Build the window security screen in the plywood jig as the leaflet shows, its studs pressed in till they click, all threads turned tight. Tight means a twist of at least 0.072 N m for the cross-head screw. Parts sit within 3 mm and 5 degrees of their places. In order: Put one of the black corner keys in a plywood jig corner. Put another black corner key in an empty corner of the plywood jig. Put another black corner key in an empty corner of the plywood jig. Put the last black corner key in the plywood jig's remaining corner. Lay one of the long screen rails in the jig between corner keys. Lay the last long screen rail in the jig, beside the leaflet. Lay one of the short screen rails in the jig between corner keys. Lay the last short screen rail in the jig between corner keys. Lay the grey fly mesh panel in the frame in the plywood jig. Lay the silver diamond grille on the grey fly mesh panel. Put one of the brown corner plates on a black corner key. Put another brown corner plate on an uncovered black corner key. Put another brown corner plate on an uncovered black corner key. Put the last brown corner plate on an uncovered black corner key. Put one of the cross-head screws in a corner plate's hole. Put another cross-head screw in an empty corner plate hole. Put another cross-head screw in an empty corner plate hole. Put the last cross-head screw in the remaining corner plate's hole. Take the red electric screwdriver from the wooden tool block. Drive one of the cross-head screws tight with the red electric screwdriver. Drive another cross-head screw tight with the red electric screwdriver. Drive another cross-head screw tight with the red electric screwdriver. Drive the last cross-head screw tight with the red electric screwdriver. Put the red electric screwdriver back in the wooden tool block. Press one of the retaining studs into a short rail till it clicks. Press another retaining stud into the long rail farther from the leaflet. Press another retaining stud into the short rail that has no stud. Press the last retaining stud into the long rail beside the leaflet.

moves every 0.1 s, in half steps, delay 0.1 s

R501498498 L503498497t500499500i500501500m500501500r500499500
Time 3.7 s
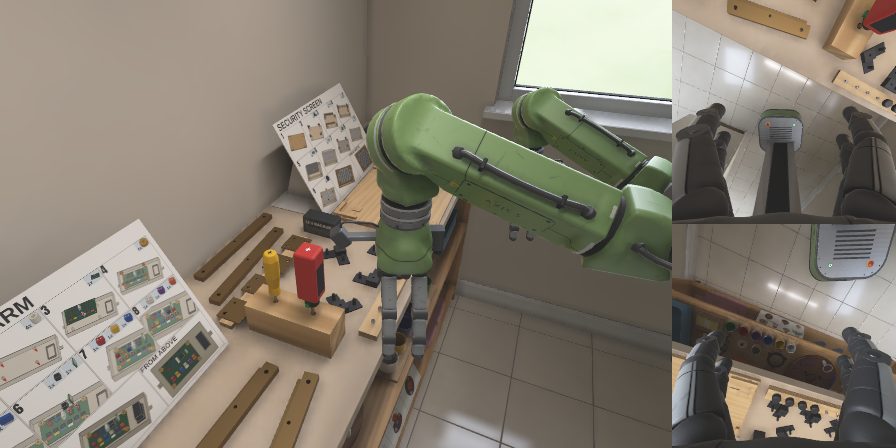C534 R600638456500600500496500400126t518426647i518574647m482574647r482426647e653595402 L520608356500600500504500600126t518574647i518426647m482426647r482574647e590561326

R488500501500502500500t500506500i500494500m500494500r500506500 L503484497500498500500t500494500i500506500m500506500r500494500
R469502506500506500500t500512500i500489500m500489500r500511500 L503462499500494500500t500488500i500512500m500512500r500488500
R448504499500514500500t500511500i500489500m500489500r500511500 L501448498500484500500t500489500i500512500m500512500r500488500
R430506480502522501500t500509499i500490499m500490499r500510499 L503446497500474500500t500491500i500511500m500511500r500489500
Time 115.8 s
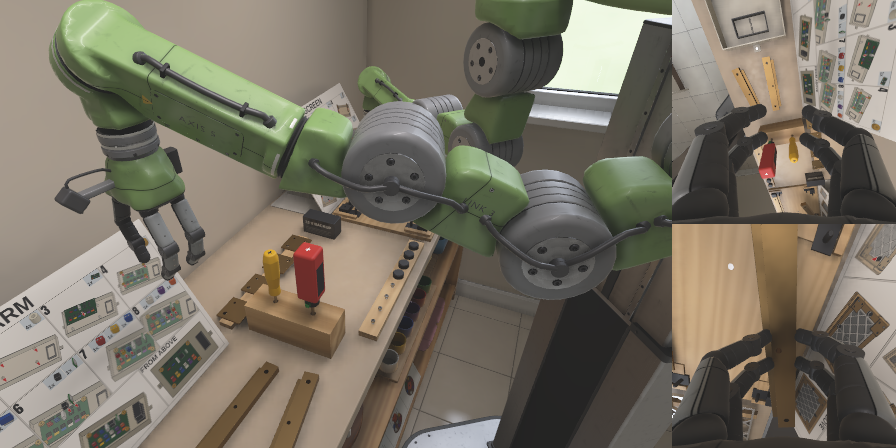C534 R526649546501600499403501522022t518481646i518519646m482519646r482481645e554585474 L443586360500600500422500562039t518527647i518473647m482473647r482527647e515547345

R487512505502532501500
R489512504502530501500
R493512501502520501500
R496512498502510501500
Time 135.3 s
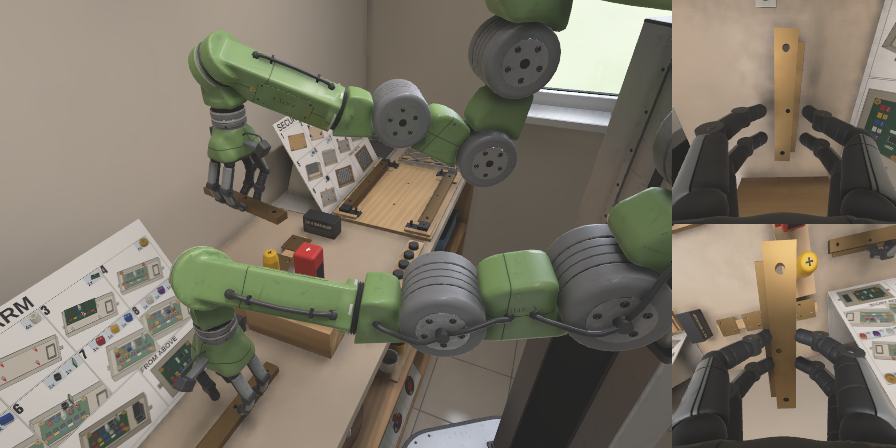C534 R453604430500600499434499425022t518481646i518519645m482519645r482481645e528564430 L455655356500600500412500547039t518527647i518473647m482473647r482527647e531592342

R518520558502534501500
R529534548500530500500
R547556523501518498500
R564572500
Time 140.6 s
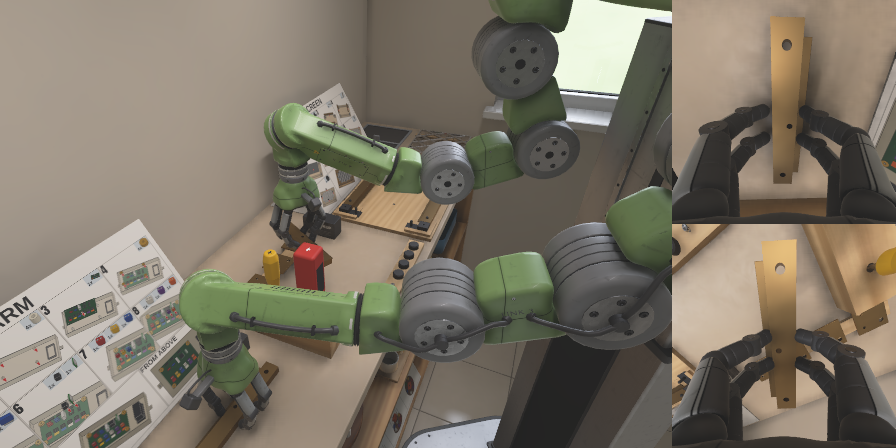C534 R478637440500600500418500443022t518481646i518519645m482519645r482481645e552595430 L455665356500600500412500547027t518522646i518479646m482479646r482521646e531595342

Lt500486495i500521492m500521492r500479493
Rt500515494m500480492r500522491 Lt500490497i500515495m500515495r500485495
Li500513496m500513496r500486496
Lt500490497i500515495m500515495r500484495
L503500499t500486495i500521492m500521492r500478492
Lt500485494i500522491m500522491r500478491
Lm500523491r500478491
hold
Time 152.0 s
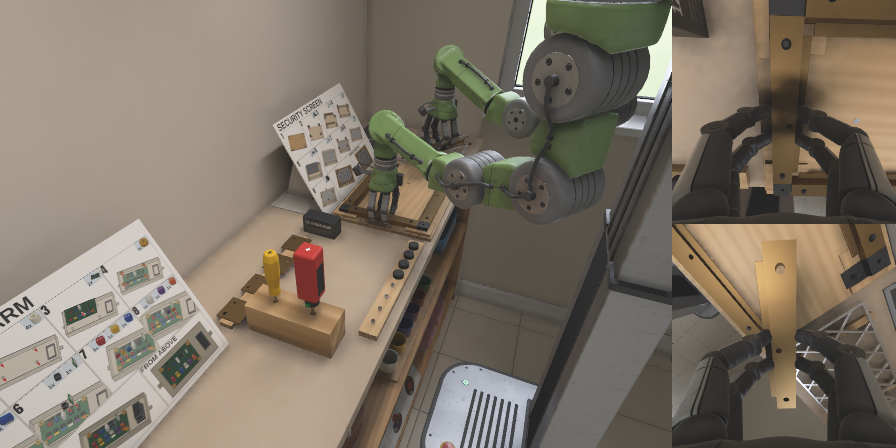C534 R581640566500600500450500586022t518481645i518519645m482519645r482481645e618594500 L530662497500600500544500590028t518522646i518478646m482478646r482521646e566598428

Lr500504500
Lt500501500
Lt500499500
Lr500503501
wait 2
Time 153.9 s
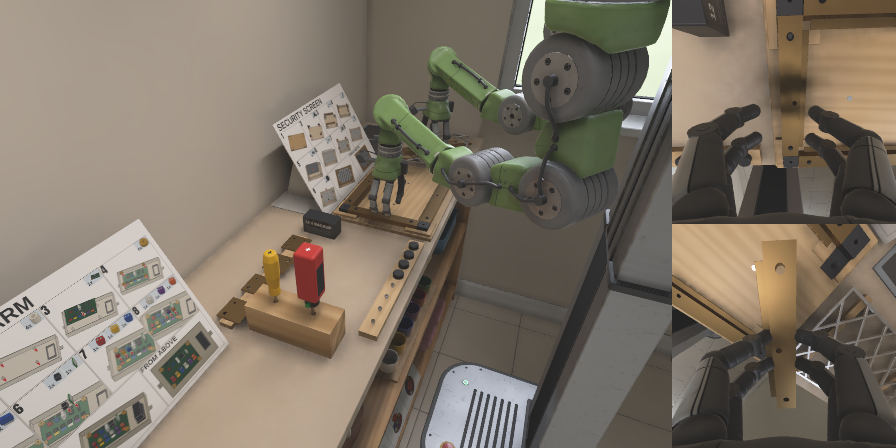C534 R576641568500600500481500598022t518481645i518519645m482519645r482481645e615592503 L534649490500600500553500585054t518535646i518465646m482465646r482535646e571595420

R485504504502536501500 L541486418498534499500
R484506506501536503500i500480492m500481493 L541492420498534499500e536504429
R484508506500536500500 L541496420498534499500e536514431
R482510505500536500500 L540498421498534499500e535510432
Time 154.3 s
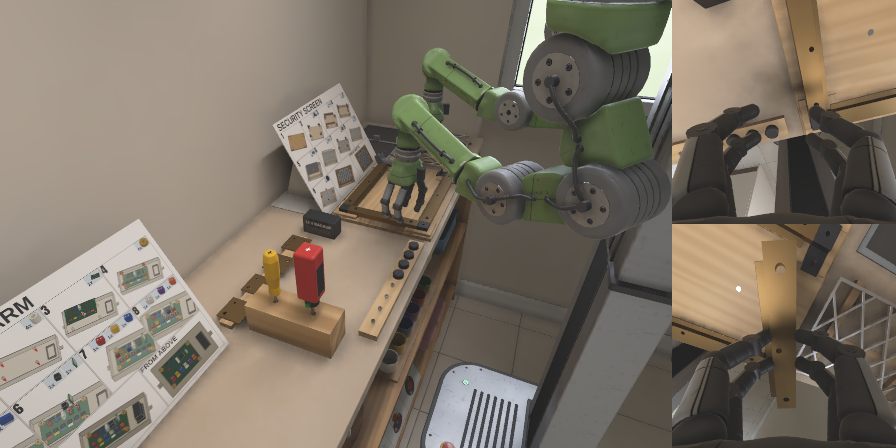C534 R572643569500600500509500600022t518481645i518519645m482520645r482481645e613591505 L543646473499600501573500569055t518535646i518465646m482465646r482536646e579596403

R482512505502536501500e496498505 L534500430498530499500e532510440
R482516505502536501500 L530502439498526499500e526506448
R485524504500532500500e494498504 L523502453496520498500e519502463
R488528503502526501500 L517500468496512498500e512496477
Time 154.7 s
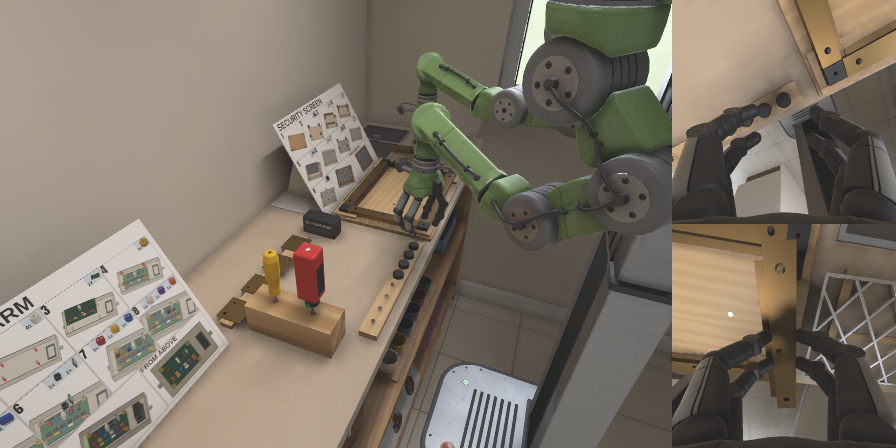C534 R568647571500600500535500594022t518481645i518519645m482520645r482481645e611590508 L550646460500600501585500552055t518535646i518465646m482465646r482536646e585598391

R493532501502516501500 L509502484498506499500
R498528499500508500500
R501516498
R503504499
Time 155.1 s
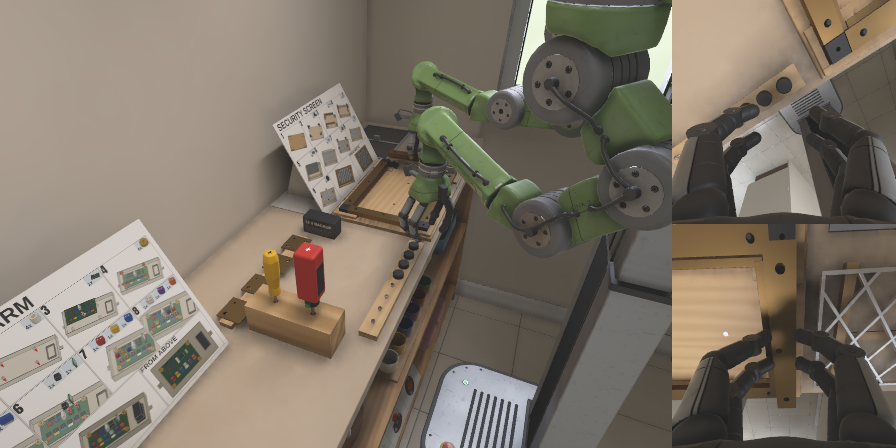C534 R567653571501600499545500589022t518481645i518519645m482520645r482481645e610592508 L551646457500600500588500548055t518535646i518465646m482465646r482536646e586597390

Re503514497 L502498496
R502498496
R502498496502500501500
hold
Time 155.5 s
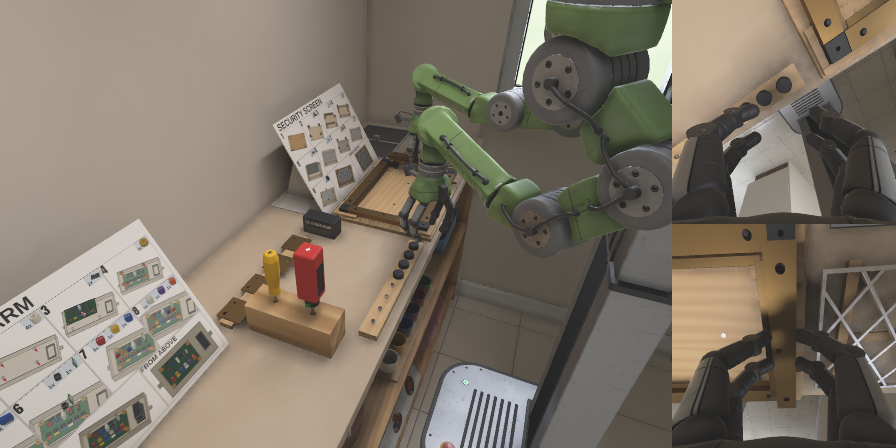C534 R567654571500600500545500589022t518481645i518519645m482520645r482481645e610593508 L551646457500600500587500548055t518535646i518465646m482465646r482536646e586597390

R501498498
L501500498
hold
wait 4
L501502498
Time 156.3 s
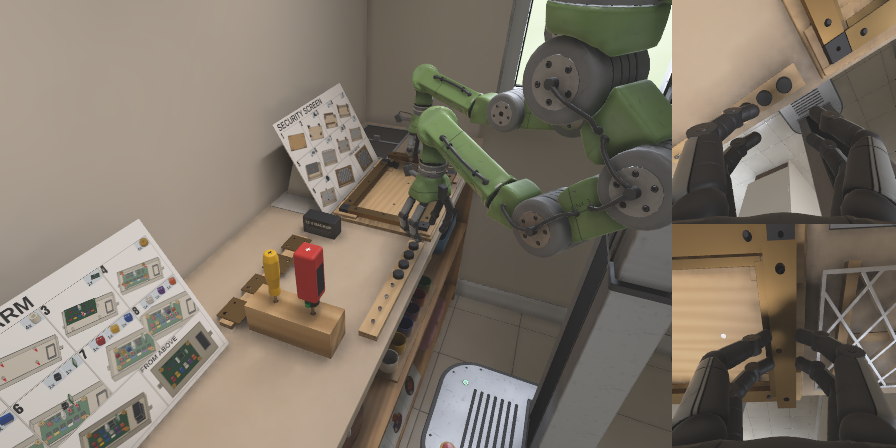C534 R567654571500600500545500589022t518481645i518519645m482520645r482481645e610593508 L551646457500600500587500548055t518535646i518465646m482465646r482536646e586597390

hold
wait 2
R501500498
R501504498
R501508498
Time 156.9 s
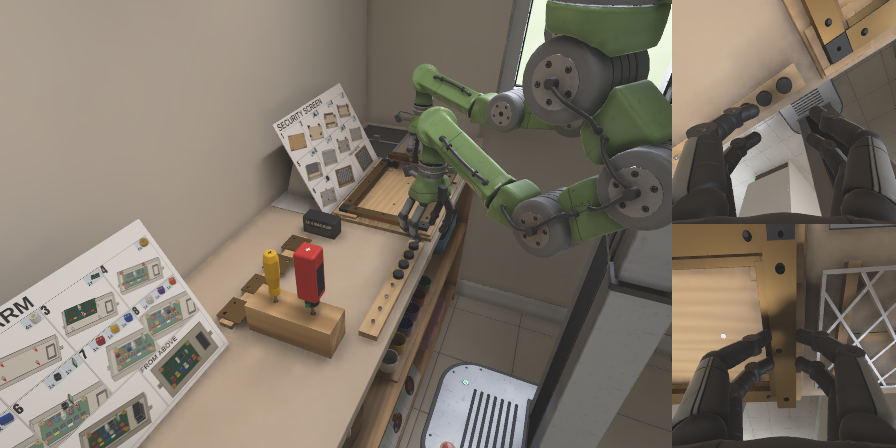C534 R567654572500600500545500589022t518481645i518519645m482520645r482481645e610593508 L551646457500600500587500548055t518535646i518465646m482465646r482536646e586598390

R503510497
R503510497
R501508498
R501508498
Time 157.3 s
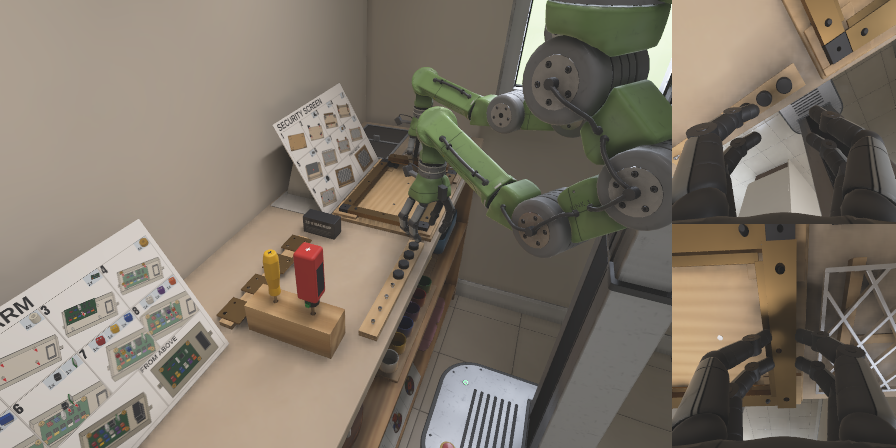C534 R567657571500600500545500589022t518481645i518519645m482520645r482481645e610594508 L551646457500600500587500548055t518535646i518465646m482465646r482536646e586598390

R501508498
R501508498
R502510496
R502510496
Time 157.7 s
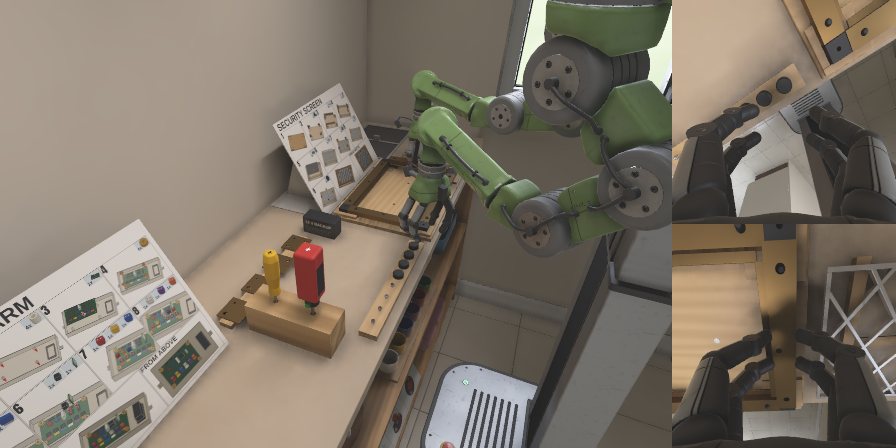C534 R567659572500600500545500589022t518481645i518519646m482520645r482481645e610595508 L551646457500600500587500548055t518535646i518465646m482465646r482536646e586598390

R502512496
R501510498
R501508498
hold
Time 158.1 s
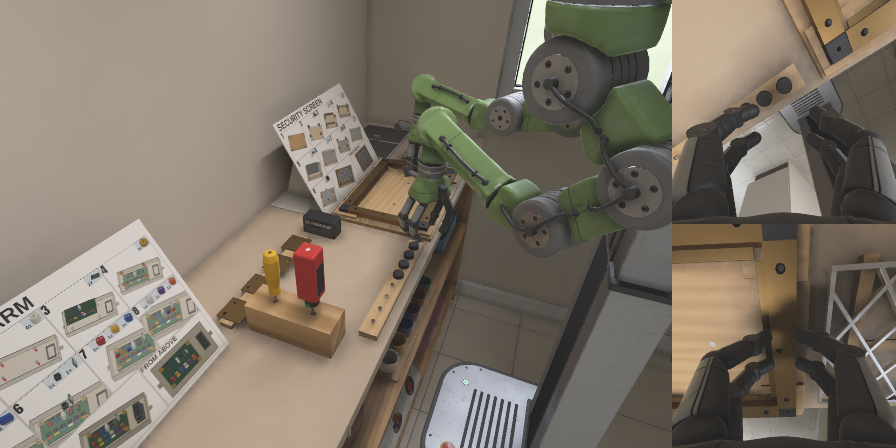C534 R567661572500600500545500589022t518481645i518519646m482520645r482482645e610596508 L551646457500600500587500548055t518535646i518465646m482465646r482536646e586598390

hold
Rt500513495i500482493m500483494r500519493
Rt500505498i500492498m500492498r500508498
Rt500499500i500501500m500501500r500499500
Rt500499500
Rt500499500i500502500m500502500r500499500
Rt500498500i500502500m500502500r500498500
Rt500497500i500502500m500502500r500497500
Ri500502500m500502500
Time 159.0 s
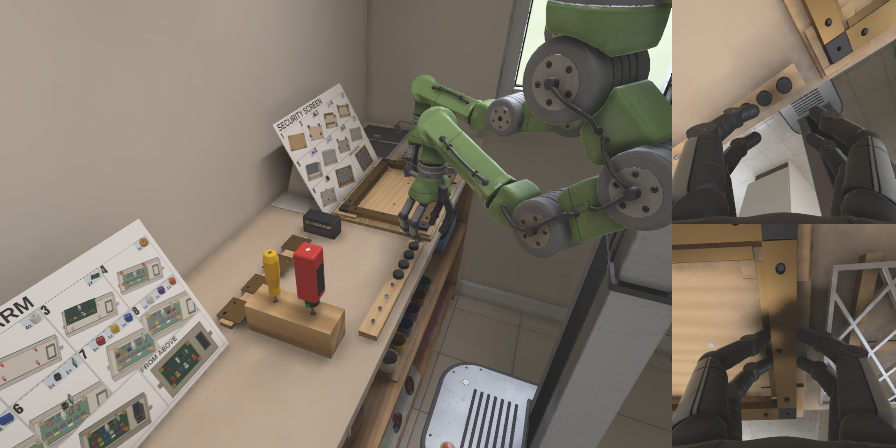C534 R567662572500600500545500589029t518477646i518523646m482523646r482479645e610596508 L551646457500600500587500548055t518535646i518465646m482465646r482536646e586598390

Rt500499500m500501500r500497500
hold
Rr500498500
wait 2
R501486498r500500501
R503472499t500501501i500498501m500499501
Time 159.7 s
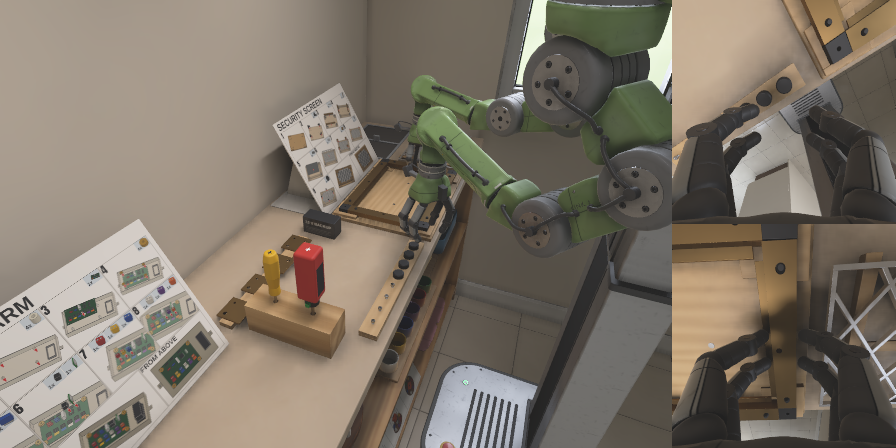C534 R567661571500600500545500589032t518476646i518524646m482524646r482476645e610596508 L551646457500600500587500548055t518535646i518465646m482465646r482536646e586598390

R502458501500502500500t500503501i500496501m500497501r500503501
R503450508498504499500t500503501m500496501r500504501
R508452536498514499500t500504500i500496500m500496500r500504500
R513458569500524500500t500503499i500495498m500495498r500504499
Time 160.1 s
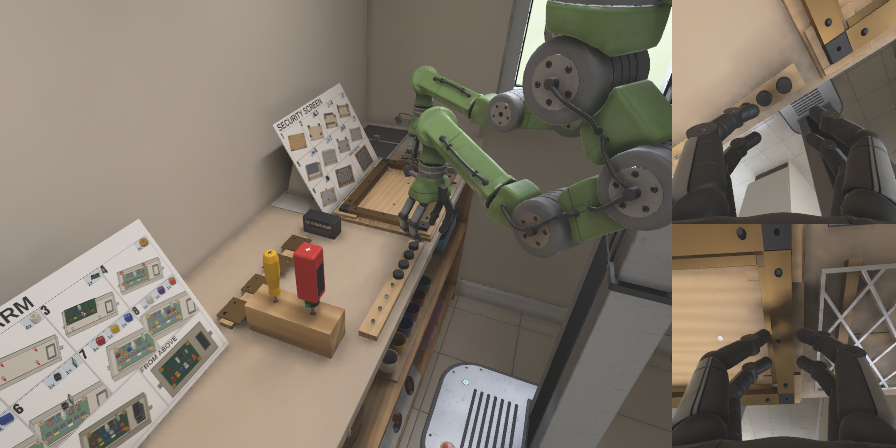C534 R567652573500600500548500588026t518479647i518521647m482521647r482478647e609591511 L551646457500600500587500548055t518535646i518465646m482465646r482536646e586598390

R518472591500532500500t500508497i500488496m500489496r500510496
R519484599500534500500t500501500i500501500m500499500r500501500
R517494593502532501500i500503501
R517496580502528501500t500496502m500505502
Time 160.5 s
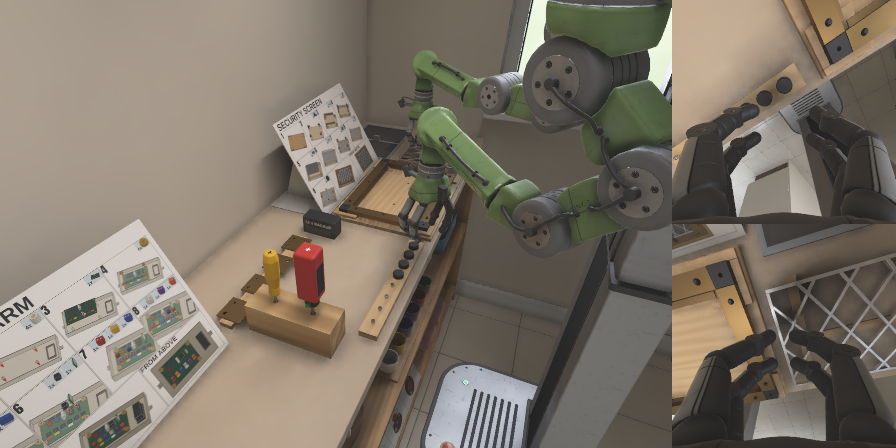C534 R571648593500600499567501574015t518484645i518515645m482515645r482484645e605584527 L551646457500600500587500548055t518535646i518465646m482465646r482536646e586598390

R514498557502522501500
R508498536504514500500t500499500
R504500515504508500500
R501498503
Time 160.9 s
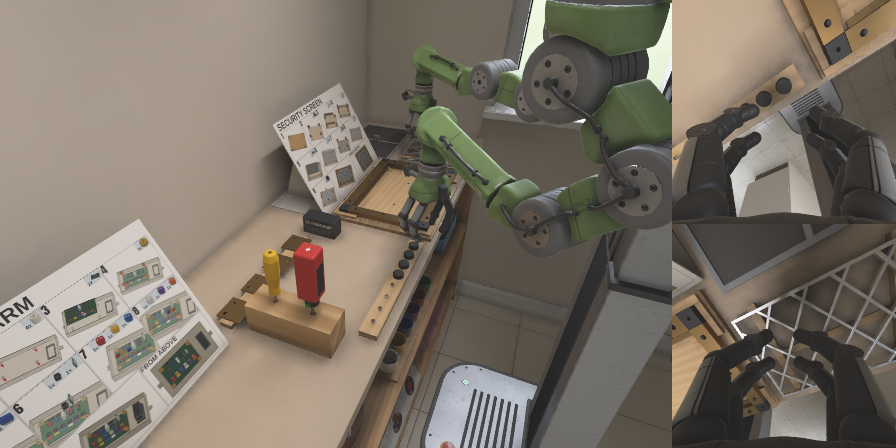C534 R573648605500600499577501564021t518481647i518518646m482519646r482481646e604581535 L551646457500600500587500548055t518535646i518465646m482465646r482536646e586598389

R501498498
hold
B500499500
B499493505
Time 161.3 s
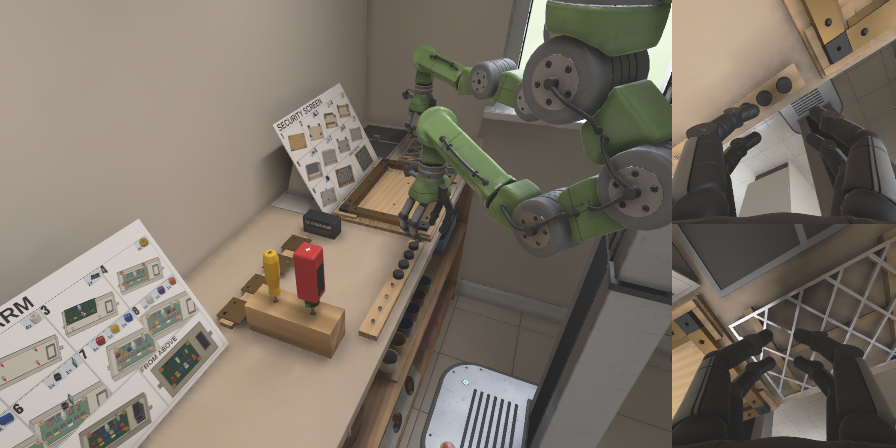C534 R573648605500600500577500564021t518481646i518518646m482519646r482481646e604581535 L551646457500600500587500548055t518535646i518465646m482465646r482536646e586598390

B498482514
B497469523
B496459530
B496452535
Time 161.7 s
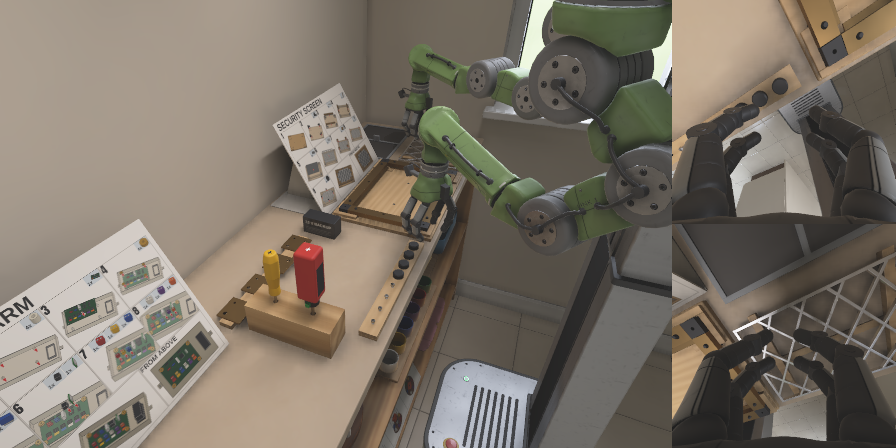C534 R569647609500600501574499567021t518481646i518518646m482519646r482481646e604582543 L554646460500600500585499553055t518535646i518465646m482465646r482536646e595598398

B496449538
B496450537
B496455534
B496463528
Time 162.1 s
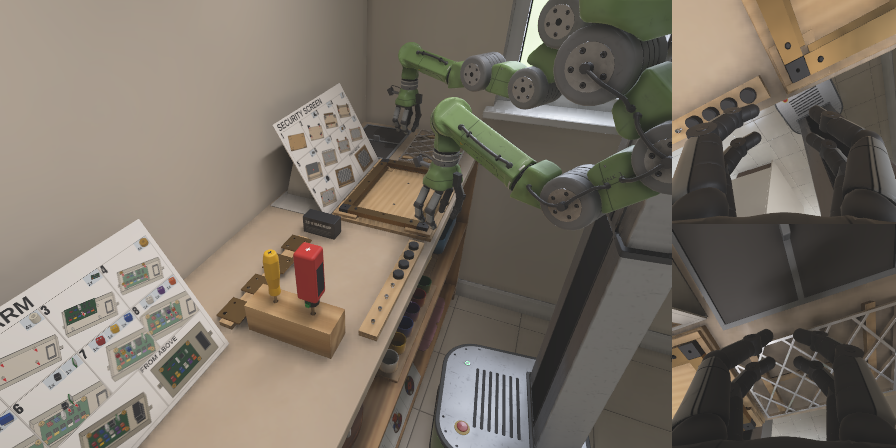C534 R561648623500600500566500575021t518481646i518518646m482519646r482481646e602581559 L563646473500600499579500562055t518535646i518465646m482465646r482536646e609598413

B497474521
B499486511
B499493506
B496488509
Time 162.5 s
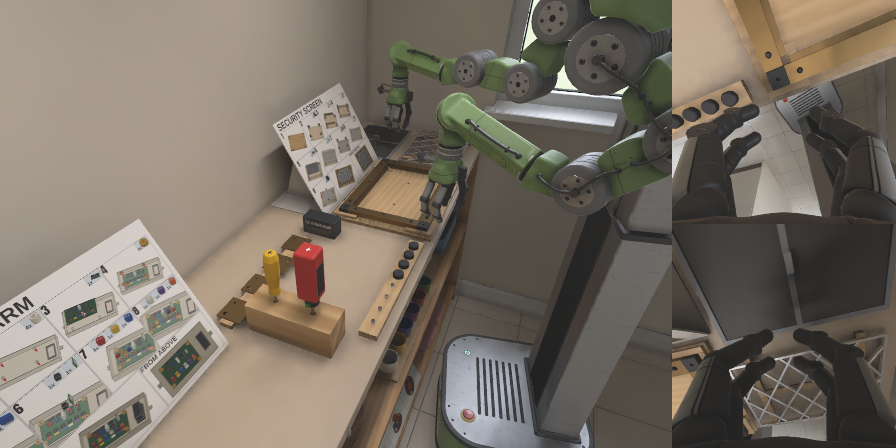C534 R556648627500600500562500579021t518481646i518518646m482519646r482481646e601582564 L566646478500600500575500566055t518535646i518465646m482465646r482536646e615598419

B491476518
B488463527
B486455534
B485450537
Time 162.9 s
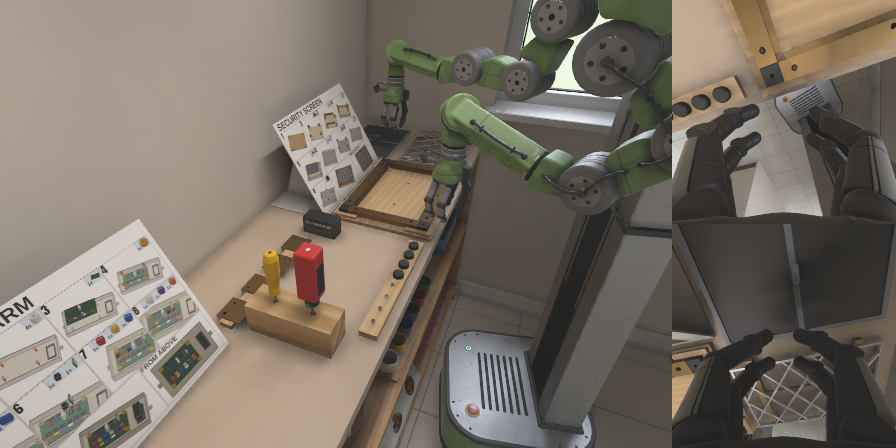C534 R552647630500600501557499582021t518481646i518518646m482519646r482481646e602582574 L571647481500600501571499570055t518535646i518465646m482465646r482536646e626598430

B484449537
B486453535
B488461531
B491471523
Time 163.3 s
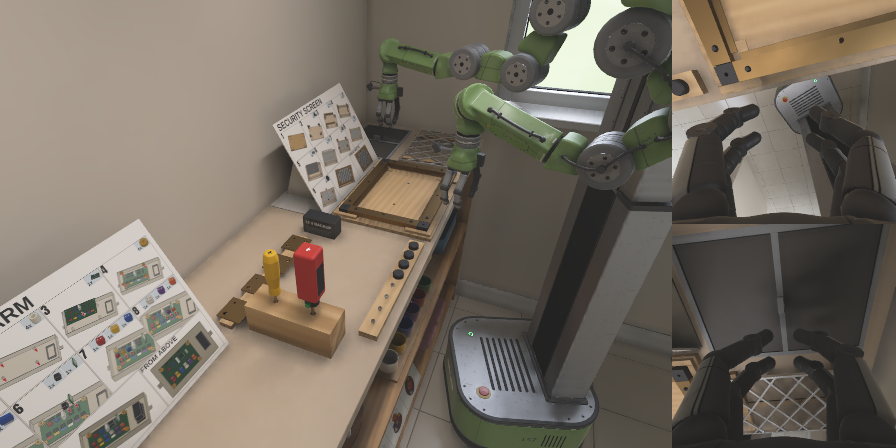C534 R546648641500600499548501588021t518481646i518518646m482519646r482481646e601581587 L582646496500600499563501578055t518535646i518465646m482465646r482536646e640598447

B495483514
hold
hold
L500500496
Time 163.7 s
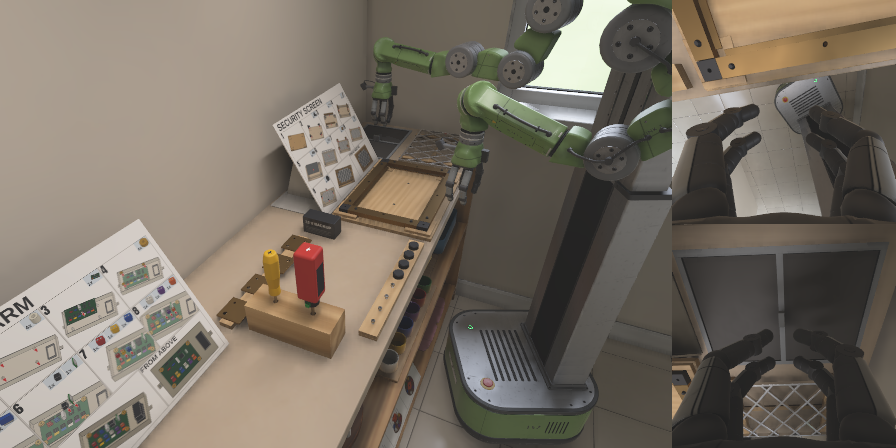C534 R543648642500600500544500590021t518481646i518518646m482519646r482481646e600582590 L584646498500600500560500580055t518535646i518465646m482465646r482536646e643598450

hold
hold
hold
hold
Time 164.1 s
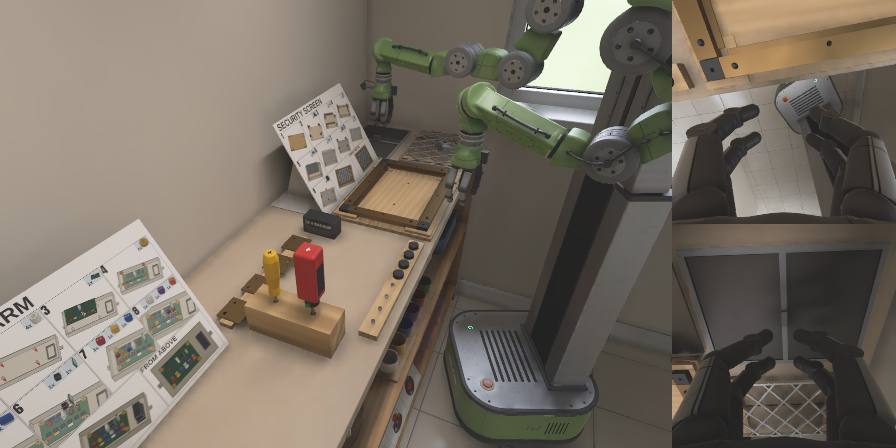C534 R543648642500600500544500590021t518481646i518518646m482519646r482481646e600582590 L583646498500600500560500580055t518535646i518465646m482465646r482536646e643598450

hold
hold
R498510495
R498524495
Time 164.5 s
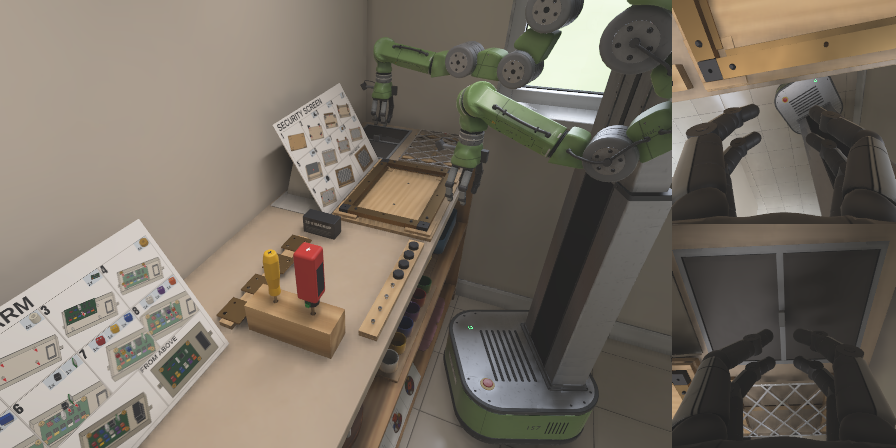C534 R543648642500600500545500590021t518481646i518518646m482519646r482481646e600582590 L583646498500600500560500580055t518535646i518465646m482465646r482536646e643598450

R500526496500498500500
R501520498
R503510499
hold
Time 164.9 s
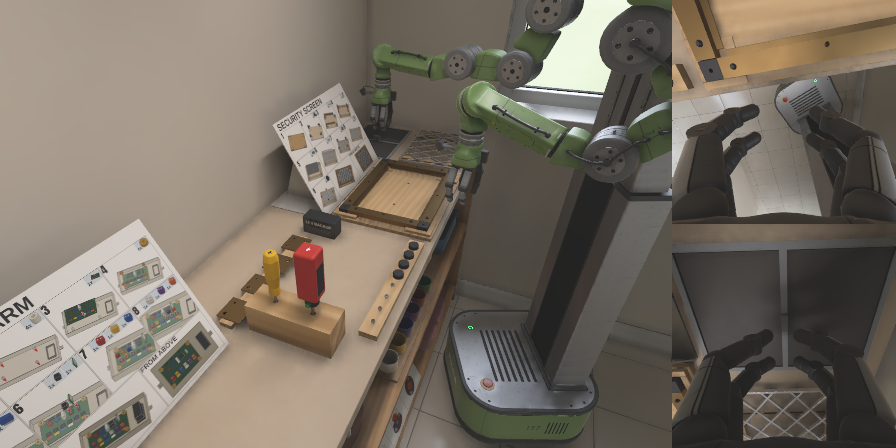C534 R542654642500600500544500590021t518481646i518518646m482519646r482481646e600584590 L583646498500600500560500580055t518535646i518465646m482465646r482536646e643598450

hold
hold
hold
hold
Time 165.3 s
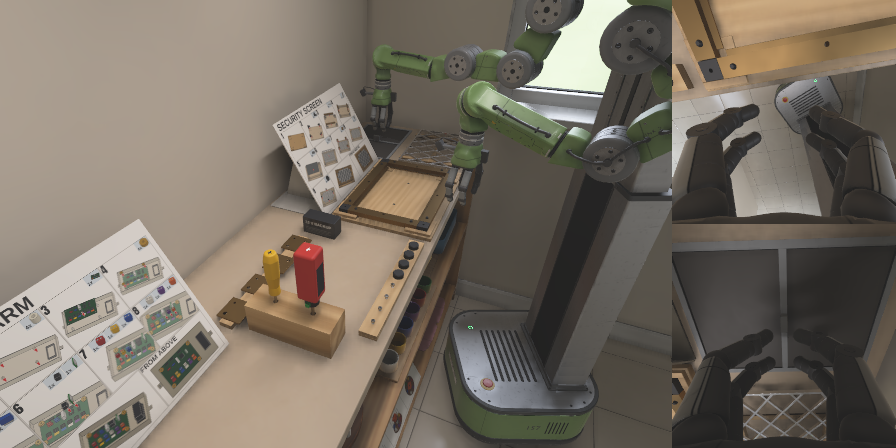C534 R543654642500600500544500590021t518481646i518518646m482519646r482481646e600584590 L583646498500600500560500580055t518535646i518465646m482465646r482536646e643598450

hold
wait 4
R503520499
R503538499
R503538499
